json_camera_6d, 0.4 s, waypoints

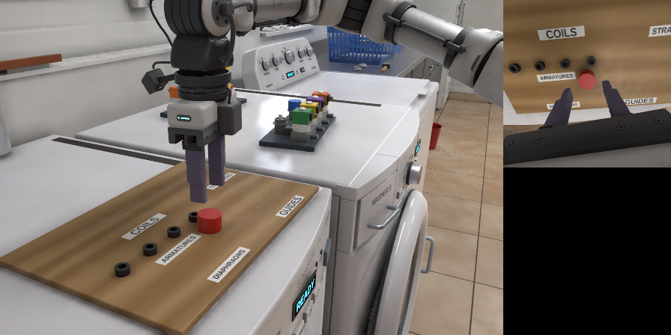R -59 23 604, 1 93 36, 33 -34 88, 49. Base. Camera 317, 0 -93 -36
{"arm": {"position": [-0.059, 0.023, 0.604], "rotation": [-0.944, -0.113, 0.310, 0.330, -0.344, 0.879], "gripper": 0.049}, "base": [0.000, 0.000, 0.000]}

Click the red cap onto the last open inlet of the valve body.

{"arm": {"position": [-0.059, 0.061, 0.619], "rotation": [-0.944, -0.114, 0.309, 0.330, -0.343, 0.880], "gripper": 0.049}, "base": [0.000, 0.000, 0.000]}
